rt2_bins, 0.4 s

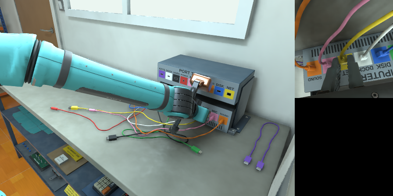R 716 -239 61, 81 0 -59, 0 100 0, 14. Base. Camera 99 -491 465, 68 57 -46, 65 -76 1

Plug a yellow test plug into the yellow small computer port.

0 136 128 128 128 128 128 255 128 128 128
